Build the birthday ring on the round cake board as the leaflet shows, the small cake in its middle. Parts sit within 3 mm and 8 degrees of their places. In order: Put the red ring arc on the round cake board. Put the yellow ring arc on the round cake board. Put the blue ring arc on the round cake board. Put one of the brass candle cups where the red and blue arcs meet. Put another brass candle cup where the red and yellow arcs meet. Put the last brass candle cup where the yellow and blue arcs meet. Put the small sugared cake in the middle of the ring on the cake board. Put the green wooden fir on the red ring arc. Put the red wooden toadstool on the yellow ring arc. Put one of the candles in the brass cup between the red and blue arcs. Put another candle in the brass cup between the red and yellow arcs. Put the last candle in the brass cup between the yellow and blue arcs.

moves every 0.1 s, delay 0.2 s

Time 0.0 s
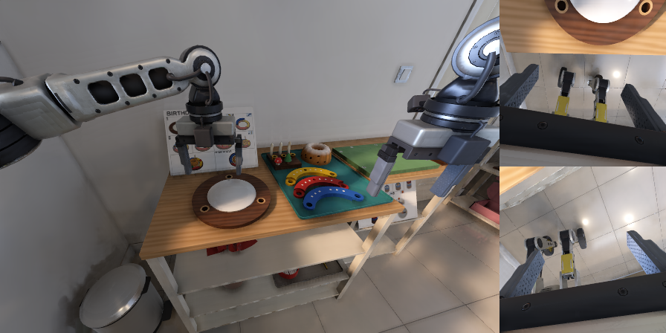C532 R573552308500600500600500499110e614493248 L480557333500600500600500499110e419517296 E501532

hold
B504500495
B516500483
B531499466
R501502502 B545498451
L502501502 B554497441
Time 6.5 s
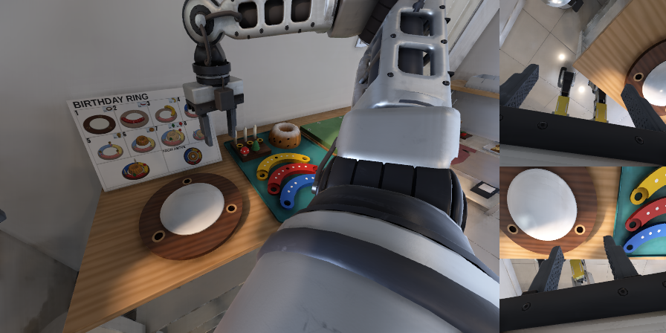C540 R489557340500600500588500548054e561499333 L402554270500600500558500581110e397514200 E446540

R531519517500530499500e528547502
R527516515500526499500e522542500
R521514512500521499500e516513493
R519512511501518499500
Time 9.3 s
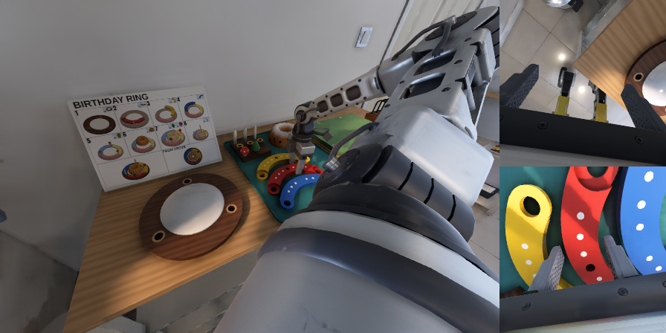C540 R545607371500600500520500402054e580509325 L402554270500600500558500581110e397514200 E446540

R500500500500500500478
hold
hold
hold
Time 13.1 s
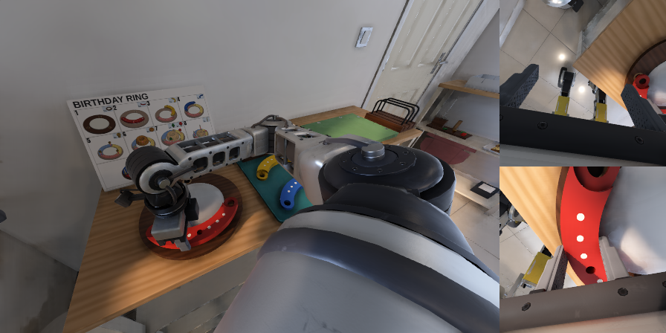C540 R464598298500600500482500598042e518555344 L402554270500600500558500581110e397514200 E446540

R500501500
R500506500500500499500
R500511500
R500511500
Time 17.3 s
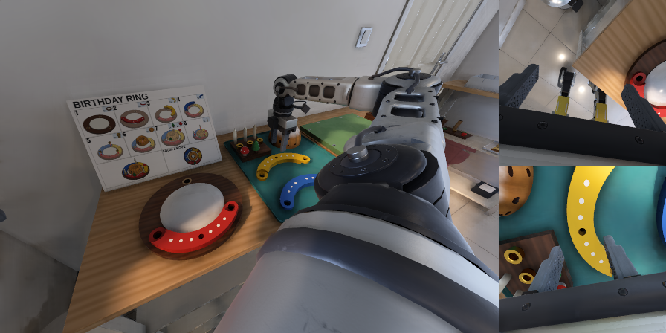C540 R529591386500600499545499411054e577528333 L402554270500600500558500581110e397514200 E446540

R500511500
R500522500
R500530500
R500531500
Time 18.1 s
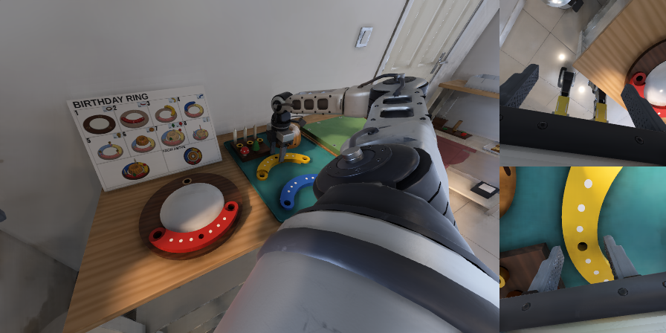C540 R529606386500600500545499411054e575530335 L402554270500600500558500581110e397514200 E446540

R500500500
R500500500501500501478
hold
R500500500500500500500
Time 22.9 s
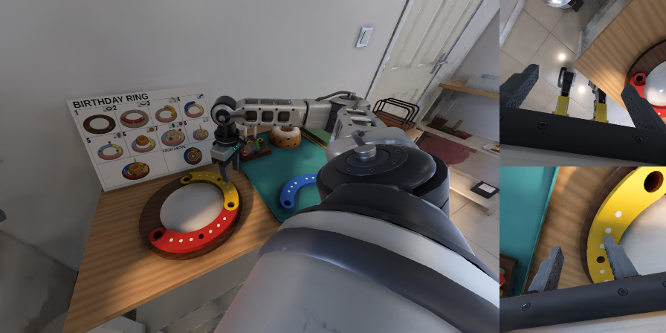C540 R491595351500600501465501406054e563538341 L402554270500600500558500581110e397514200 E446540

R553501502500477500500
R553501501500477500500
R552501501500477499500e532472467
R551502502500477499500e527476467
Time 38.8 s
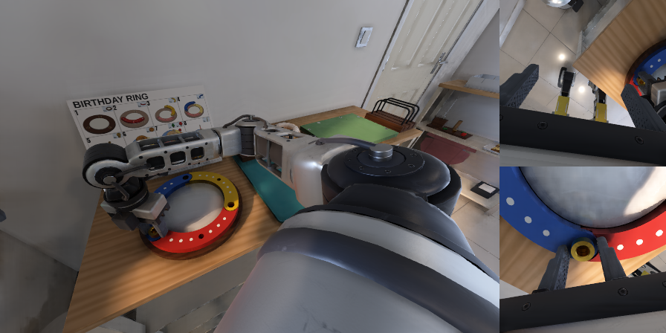C540 R442600302500600500599500484038e503553340 L402554270500600500558500581110e397514200 E446540

R513477523500501500500
R521482537500503500500
R526486545500503500500
R527489547500503500500
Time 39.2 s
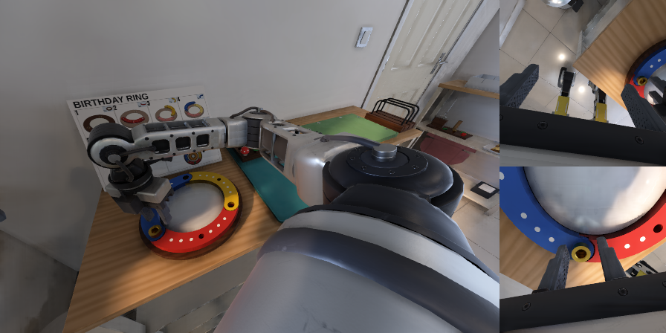C540 R449591314500600500598500481038e511548344 L402554270500600500558500581110e397514200 E446540

R527492546500503500500
R527494547500504500500
R527495547500504500500
R527495547501503499500
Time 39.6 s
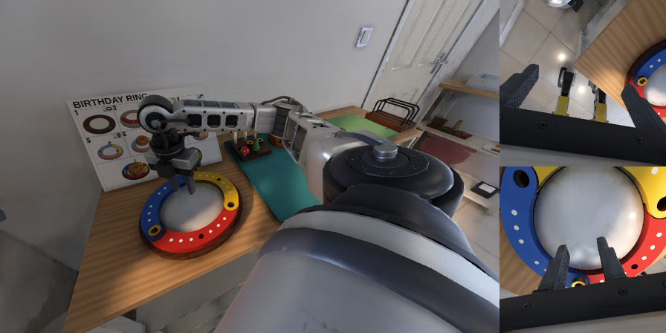C540 R459588332499600500597500477038e529544347 L402554270500600500558500581110e397514200 E446540

R527495547501503499500
R527494547500504500500
R527495547500504500500
R527495547500503500500
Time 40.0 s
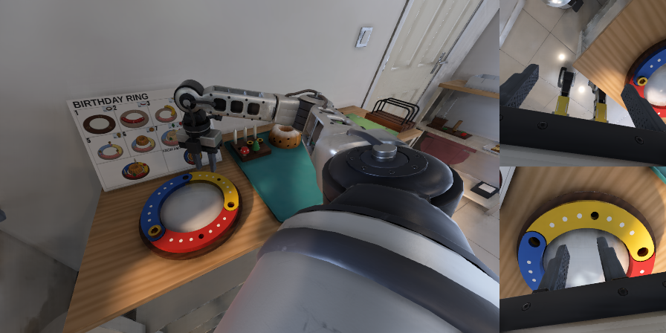C540 R471585352500600500596500472038e542541347 L402554270500600500558500581110e397514200 E446540

R527495547501503500500
R527494547501503500500
R527494547500504499500
R526495546500504499500
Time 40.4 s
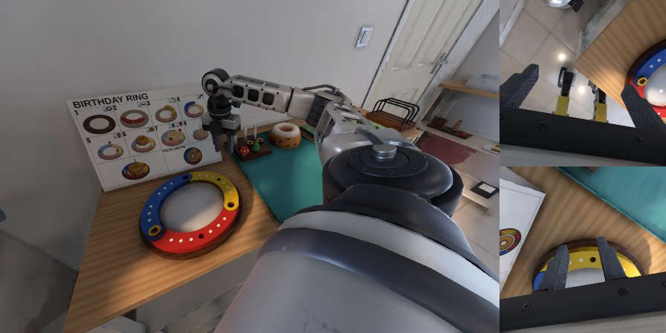C540 R482583373499600500595501467038e549539346 L402554270500600500558500581110e397514200 E446540

R526496545501503500500
R526497545501503500500
R524498544501503500500
R522501540501503500500
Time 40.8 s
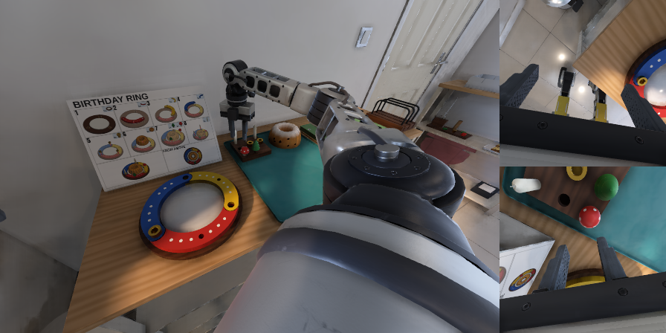C540 R494581392500600499593500462038e548538346 L402554270500600500558500581110e397514200 E446540

R517505531
R511507521501502500500
R505505511501501499500
hold
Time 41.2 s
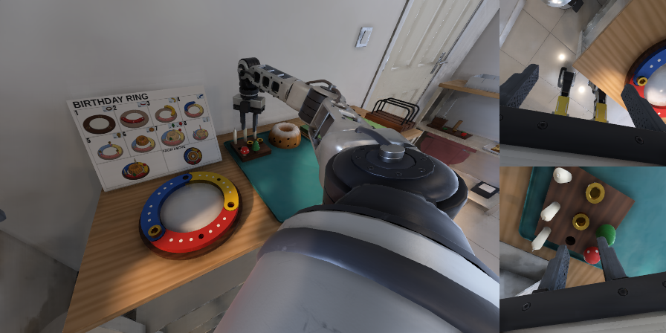C540 R502583406500600500591500459038e543538347 L402554270500600500558500581110e397514200 E446540

hold
hold
R500513501
R500526501
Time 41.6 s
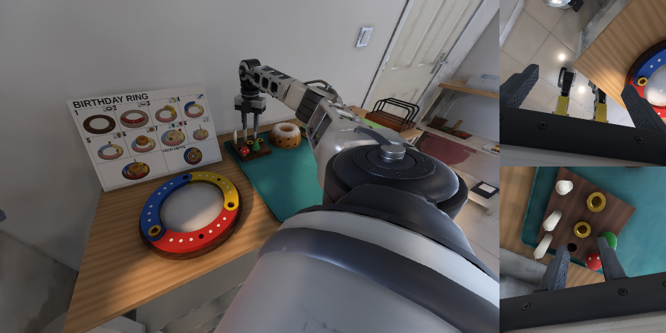C540 R502583407500600500591500459038e542538347 L402554270500600500558500581110e397514200 E446540

R500534500
R500533500
R500527500
R500519500
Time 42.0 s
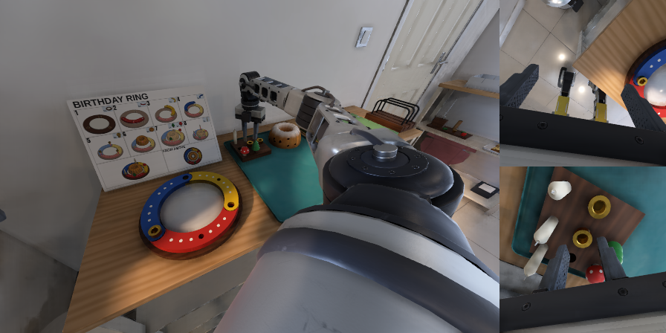C540 R502597407500600500591500459038e542542347 L402554270500600500558500581110e397514200 E446540

R499510500
hold
hold
R500500500500500500482
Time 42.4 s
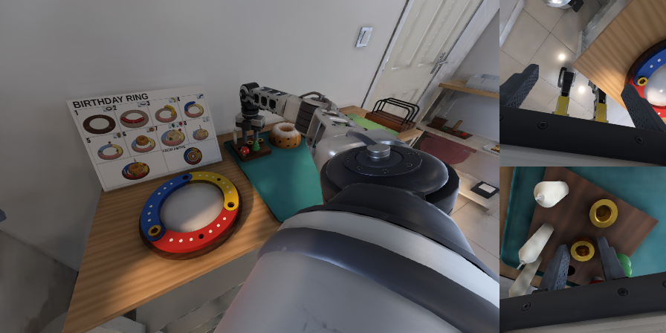C540 R502601407500600500591500459038e542543347 L402554270500600500558500581110e397514200 E446540

hold
hold
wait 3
R500488500
R500474499
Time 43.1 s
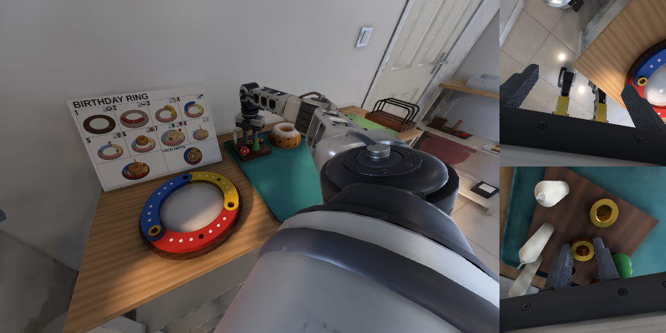C540 R502601407500600500591500459028e542543347 L402554270500600500558500581110e397514200 E446540

R499462493
R498458485
R495466471
R493480457e529491494
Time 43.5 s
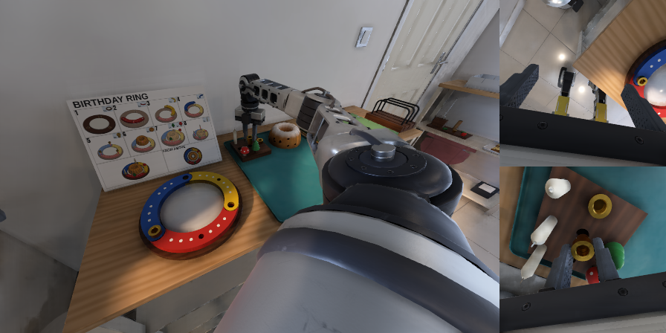C540 R501589405500600501591500459028e545539347 L402554270500600500558500581110e397514200 E446540

R492492449
R491498447
R491503447
R491505447
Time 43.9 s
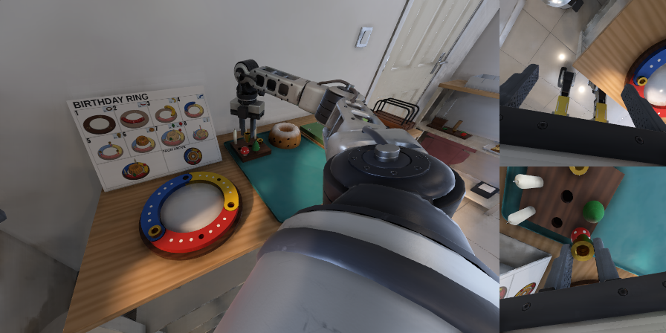C540 R498582384500600501591500459028e557536344 L402554270500600500558500581110e397514200 E446540

R491506447
R490507447
R490507447
R491507448
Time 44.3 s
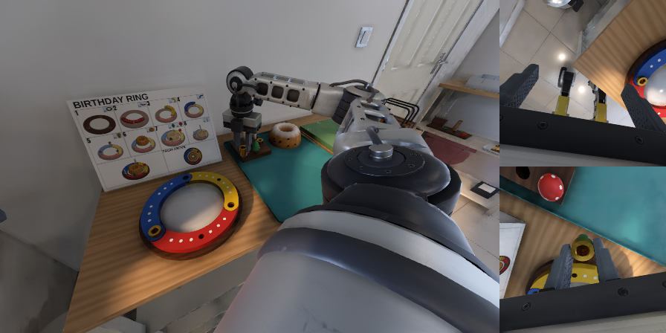C540 R494584361500600501591500459028e563536341 L402554270500600500558500581110e397514200 E446540

R491507449
R491508451
R491510453
R492511456
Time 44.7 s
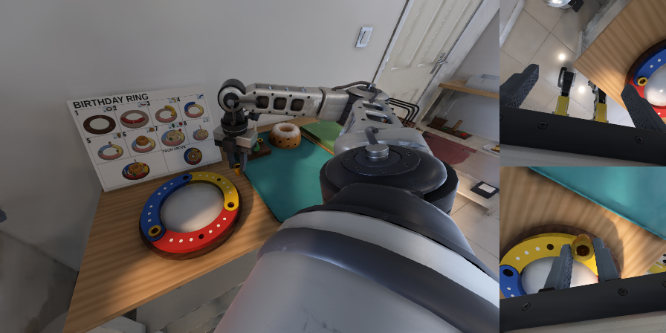C540 R491586342500600501591500459028e562537342 L402554270500600500558500581110e397514200 E446540

R494512466
R496511479
R498507490
hold
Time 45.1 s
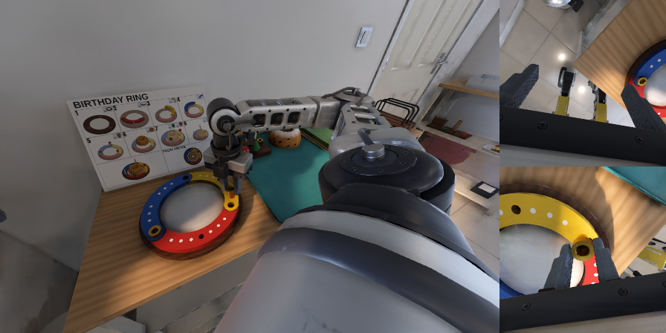C540 R488592325500600501591500459028e557540343 L402554270500600500558500581110e397514200 E446540

hold
hold
R500501500
R500503500
R500504499
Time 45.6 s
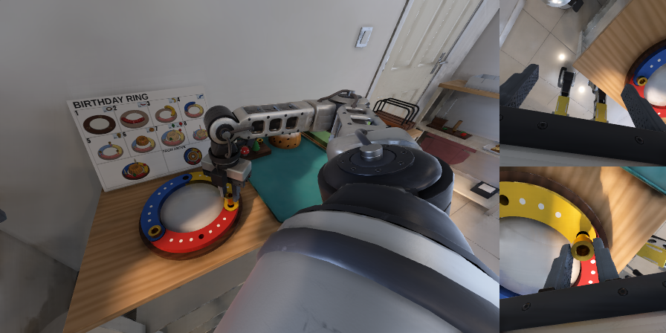C540 R488593324500600500591500459028e557540344 L402554270500600500558500581110e397514200 E446540

R500505500
R500505500
R501505500
R501505500
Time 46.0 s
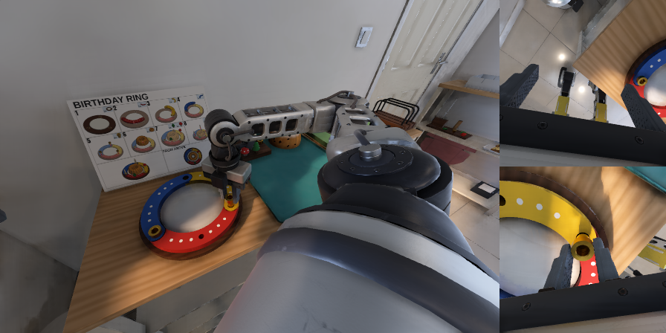C540 R488595324500600500591500459028e557541343 L402554270500600500558500581110e397514200 E446540

R500505500
R500505500
R500505500
R500505500e501496501
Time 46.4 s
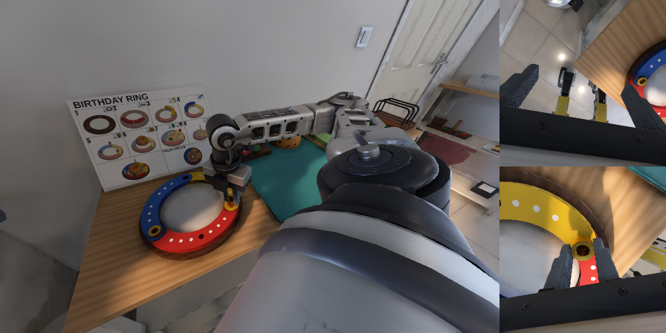C540 R488597324500600500591500459028e557541343 L402554270500600500558500581110e397514200 E446540

R500505500e500496501
R500504500e501500500
R500505500
R500504500
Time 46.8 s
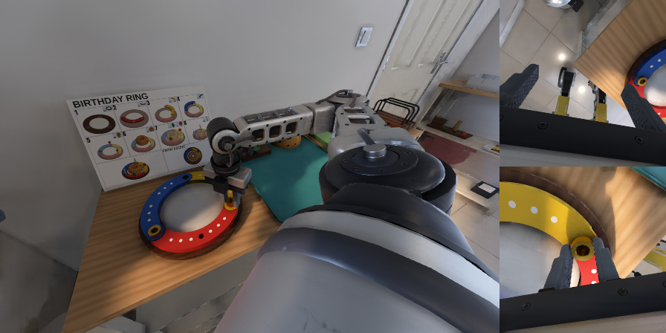C540 R488599324500600500591500459028e557540343 L402554270500600500558500581110e397514200 E446540

R500502500
R500501500500500501514
R500501500500500500510
hold
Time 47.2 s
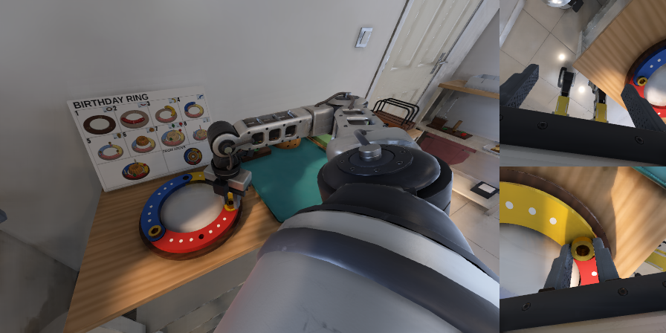C540 R488600324500600500591500459028e557541343 L402554270500600500558500581110e397514200 E446540

hold
hold
hold
R501489503
R502479508
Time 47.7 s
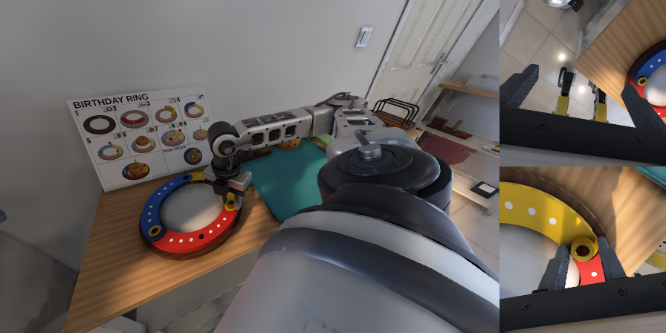C540 R488600324500600500591500459038e557541343 L402554270500600500558500581110e397514200 E446540

R507477523
R511480538501500500500
R513484547
R514488549502500499500
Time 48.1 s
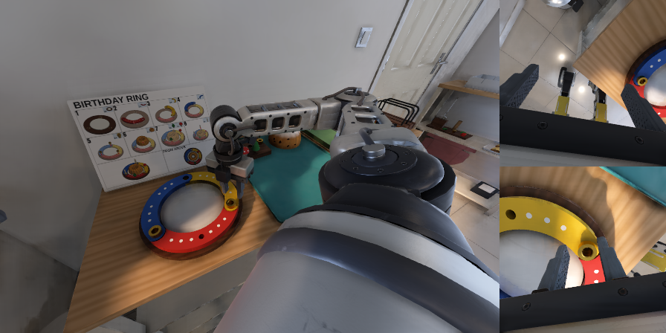C540 R491592334500600501591500459038e562537342 L402554270500600500558500581110e397514200 E446540

R514491550
R514492550502500499500
R515493550502500499500
R515493550502500499500
